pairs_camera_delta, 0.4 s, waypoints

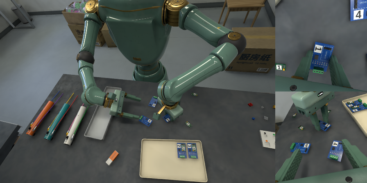R -2 78 684, 94 27 21, -11 83 -55, 82. L 152 116 696, 17 57 81, -54 -63 55, 34. Camera 664, -17 -57 -80

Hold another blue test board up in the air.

R: position x=+0 y=+0 z=+0 | L: position x=-2 y=-7 z=-9 rotation rx=+0.0 ry=+0.1 rz=+0.1 grip=-33
